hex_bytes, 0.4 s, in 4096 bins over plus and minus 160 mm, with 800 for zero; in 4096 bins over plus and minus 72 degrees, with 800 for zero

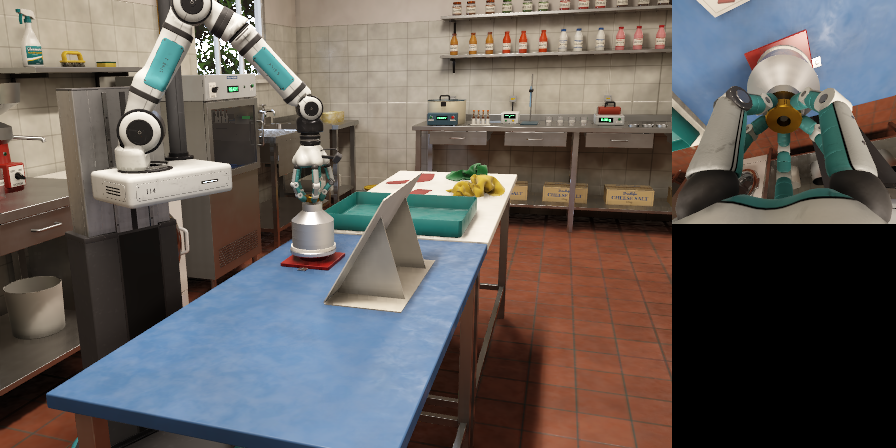R -77 345 1756, 0 100 0, -100 0 3, 38, tips 0 -26 147, 25 -8 146, 15 21 146, -16 22 147, -26 -8 146. Base. Camera 543, 0 24 97, 100 2 0

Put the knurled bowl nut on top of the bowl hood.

8008008007FF803A89DAF800800800800800800800800800800800800800800800800800800
